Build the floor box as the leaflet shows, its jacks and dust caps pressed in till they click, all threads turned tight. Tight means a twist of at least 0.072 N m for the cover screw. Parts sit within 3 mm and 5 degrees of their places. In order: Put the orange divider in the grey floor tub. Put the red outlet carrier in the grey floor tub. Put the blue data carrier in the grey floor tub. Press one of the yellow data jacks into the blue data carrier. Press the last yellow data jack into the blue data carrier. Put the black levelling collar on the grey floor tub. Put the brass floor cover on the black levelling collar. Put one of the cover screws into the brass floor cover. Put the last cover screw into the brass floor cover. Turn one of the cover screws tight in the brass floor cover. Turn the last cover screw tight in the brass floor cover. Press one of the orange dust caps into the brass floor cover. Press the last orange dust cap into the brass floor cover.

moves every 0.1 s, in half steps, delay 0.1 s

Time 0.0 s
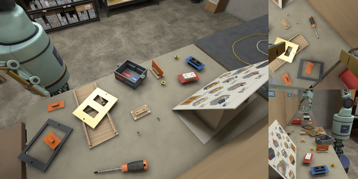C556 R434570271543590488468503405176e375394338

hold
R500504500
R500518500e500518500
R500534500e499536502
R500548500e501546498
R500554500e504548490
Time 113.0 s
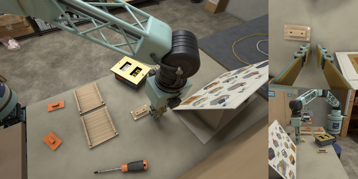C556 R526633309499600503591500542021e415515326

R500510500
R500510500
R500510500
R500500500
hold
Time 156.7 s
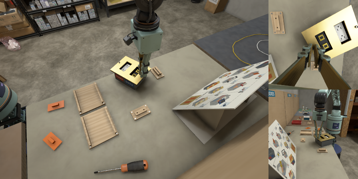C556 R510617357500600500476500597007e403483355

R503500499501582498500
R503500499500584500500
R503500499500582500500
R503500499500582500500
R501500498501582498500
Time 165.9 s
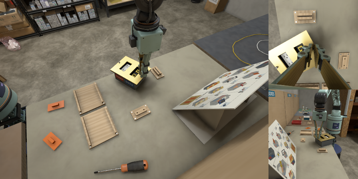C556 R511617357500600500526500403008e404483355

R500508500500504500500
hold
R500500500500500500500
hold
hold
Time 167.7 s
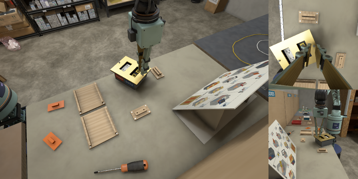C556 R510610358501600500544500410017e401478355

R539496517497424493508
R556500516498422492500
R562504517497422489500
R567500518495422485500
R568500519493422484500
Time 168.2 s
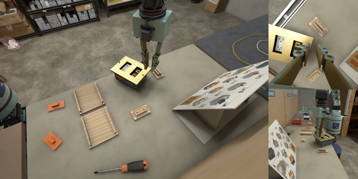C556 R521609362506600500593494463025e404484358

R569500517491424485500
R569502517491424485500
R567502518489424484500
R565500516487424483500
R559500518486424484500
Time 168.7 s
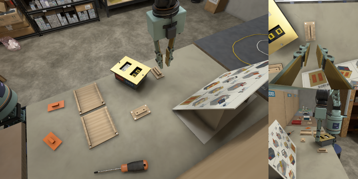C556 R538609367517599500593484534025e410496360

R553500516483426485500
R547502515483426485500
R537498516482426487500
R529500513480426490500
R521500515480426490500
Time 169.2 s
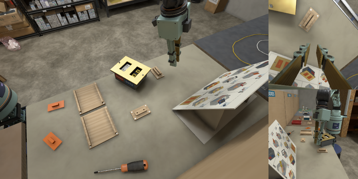C556 R551609371526596501546486588025e414504362

R510500513479426492500
R503498511478426494500
R493500512476426497500
R482500510477426500500
R471498508478426501500
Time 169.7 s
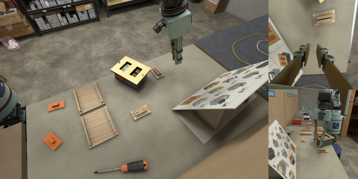C556 R554609374530595502478505597025e413504364

R464500506479426504500
R451500507478426505500
R444500508479426508500
R435498507480426509500
R429500505482426510500
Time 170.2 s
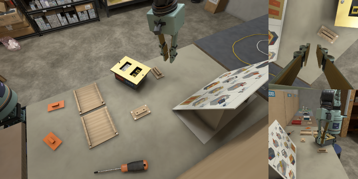C556 R543609377526596502421521558025e408492365

R420498505483426513500
R415498504483424513500
R408502504484424514500
R404500504486424515500
R404500504488422516500
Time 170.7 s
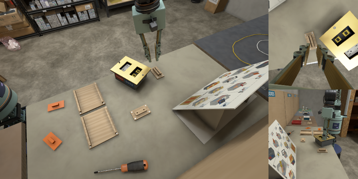C556 R521609378518598501402518489025e399477366

R402500503488422516500
R402500503491424515500
R405498502493424515500
R409500503493422515500
R414500503493424515500
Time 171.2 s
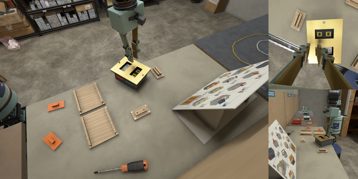C556 R495609379508600501434506425025e389462367

R431502505497430512500
R452506506498440511500
R474512505498458508500
R489518503499478506500
R500516500
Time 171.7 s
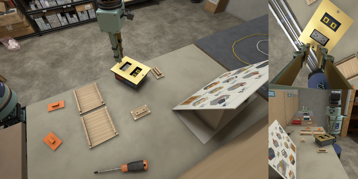C556 R479610380502600500486500401025e383456368

R503506499501498503500
hold
hold
R498500499500502500490
R498502499
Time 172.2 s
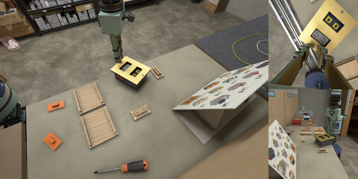C556 R479612380500600500490500400025e385457368

R498506499
R500508500
R498508499
R498508499
R500510500
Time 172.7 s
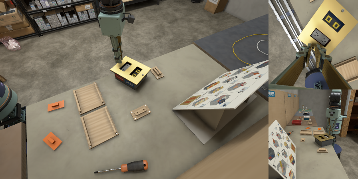C556 R479614380500600500489500401015e385458368

R502510501
R500508500
R500508500
R500510500
R500510500
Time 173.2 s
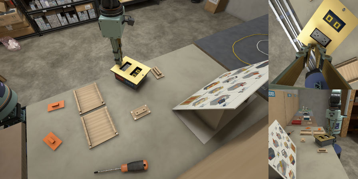C556 R479616380500600500489500401015e386459368

R500508500
R500500500
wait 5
R500500500500500500486
hold
hold
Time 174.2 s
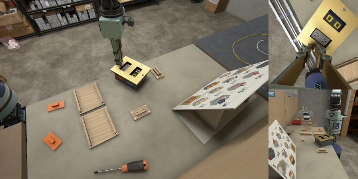C556 R479617380500600500489500401015e386459368

hold
hold
hold
R500500500500514500500
R500500500500546500500
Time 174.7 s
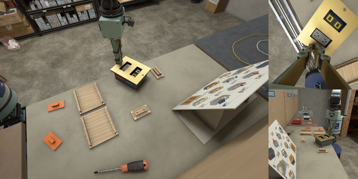C556 R479617380500600500488500401008e386459368

R499500497500572500500
R499500497500582500500
R500500500500582500500
R500500500500582500500
R500500500500582500500
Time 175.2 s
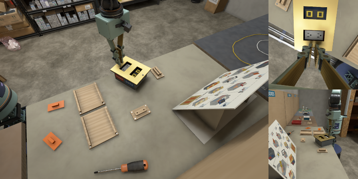C556 R479617380500600500428500430008e386459368

R501500498500582500500
R501500498500582500500
R501500498500582500500
R500500500500582500500
R500500500500582500500
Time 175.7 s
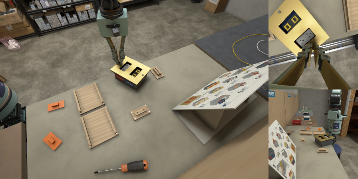C556 R479617380500600500400500500008e386459368

R500500500500582500500
R501500498500582500500
R501500498500582500500
R501500498500582500500
R500500500500582500500
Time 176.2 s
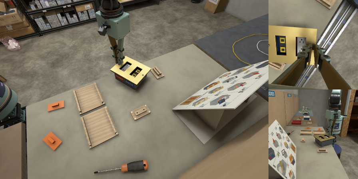C556 R478617380500600500428500570008e386459368

R500500500500582500500
R501500498500582500500
R501498498500582500500
R501498498500582500500
R501498498500582500500
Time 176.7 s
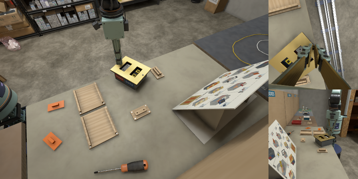C556 R478617380500600500497500600008e386459368

R501498498500582500500
R501498498500582500500
R501498498500582500500
R501498498500584500500
R501498498500584500500
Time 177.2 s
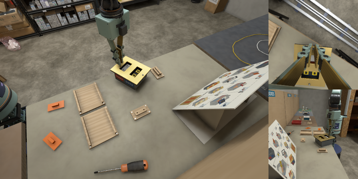C556 R478617380500600500567500574008e386459368

R501498498500582500500
R501498498500582500500
R501498498500582500500
R501498498500582500500
R501498498500582500500
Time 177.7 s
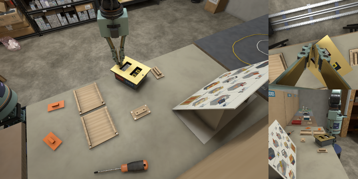C556 R479617380500600500600500506008e386459368

R499498497500582500500
R499498497500582500500
R501498498500582500500
R501498498500584500500
R501498498500584500500
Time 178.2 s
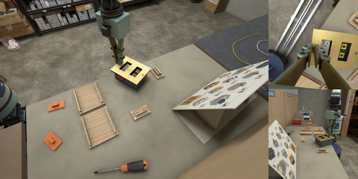C556 R479617380500600500576500434008e386459368

R499498497500582500500
R499496497500560500500
R501492498500528500500
hold
hold
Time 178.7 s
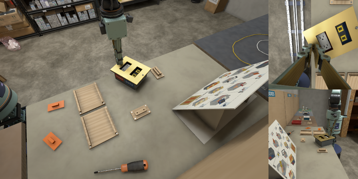C556 R479617380500600500533500406008e386459368

R499494497
R499498497500498500510
R501498498500498500506
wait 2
R499502502500494500500
R499502502500466500500
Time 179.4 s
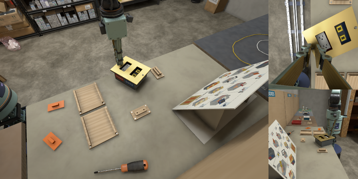C556 R479616380500600500534500406014e386459368

R500500500500434500500
R500500500500418500500
R500500500500416500500
R500500500500418500500
R500500500500418500500
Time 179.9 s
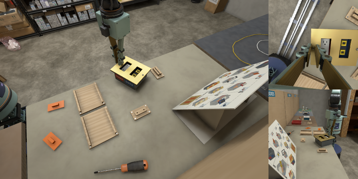C556 R479617380500600500579500439014e386459368

R500500500500418500500
R500500500500418500500
R500500500500418500500
R500500500500418500500
R500500500500418500500
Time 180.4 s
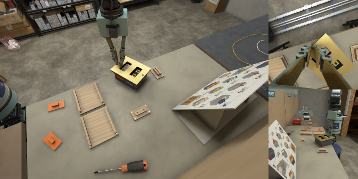C556 R479617380500600500599500511014e386459368

R500500500500418500500
R500500500500418500500
R500500500500418500500
R500500500500418500500
R500500500500418500500
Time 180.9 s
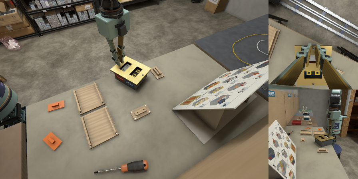C556 R479617380500600500563500578014e386459368

R500500500500418500500
R500500500500418500500
R500500500500418500500
R500500500500418500500
R500500500500418500500
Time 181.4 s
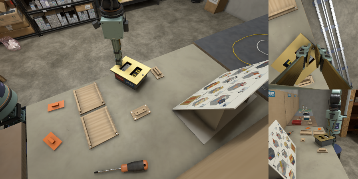C556 R479617380500600500491500600014e386459368

R500500500500418500500
R500500500500418500500
R500500500500418500500
R500500500500418500500
R500500500501418498500
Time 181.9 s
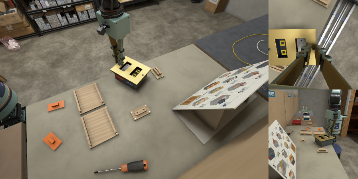C556 R479617380500600500424500565014e386459368

R500500500501416498500
R498500499498418499500
R500500500498418499500
R500500500500418500500
R500500500500418500500
